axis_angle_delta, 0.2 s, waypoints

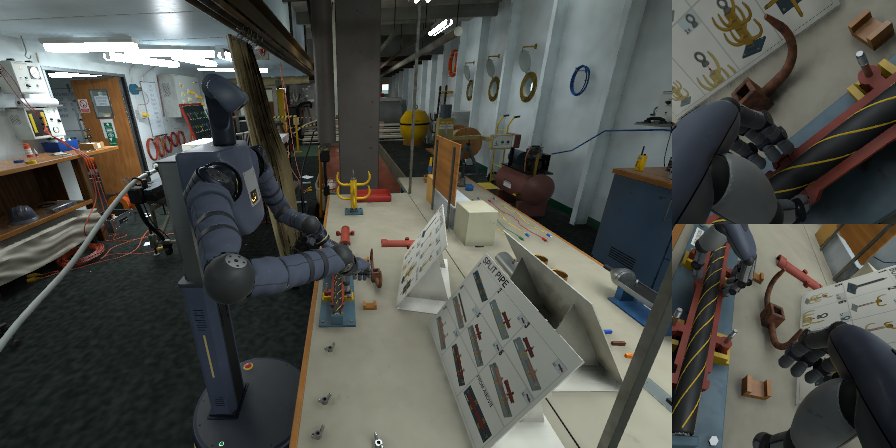R 444 -155 149, 7 20 -98, 34 92 21, 63, tips 15 8 125, 21 86 125, 4 86 125, -13 86 122, -28 88 109. L 392 95 55, 0 0 -100, -100 10 0, 40, tips 15 -19 124, 21 -74 125, 4 -75 125, -13 -74 122, -28 -76 109. Base. Camera 422 -1035 708, -3 93 -37, 100 1 -3

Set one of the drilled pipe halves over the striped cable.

right position: -0.1 0.0 0.0; rotation: 0.03 -0.02 -1.00 0.8; gripper: 6.3; thumb: 0.0 0.0 0.0; index: 0.0 -0.1 0.0; middle: 0.0 0.0 0.0; ring: 0.0 0.0 0.0; little: 0.0 0.1 0.0
left position: 0.0 0.0 0.2; rotation: -0.69 -0.01 -0.73 0.4; gripper: 4.1; thumb: -0.1 0.0 0.0; index: 0.0 0.0 0.0; middle: -0.1 0.0 0.0; ring: 0.0 0.0 0.0; little: 0.0 0.0 0.0
base: 0.0 0.0 -0.1
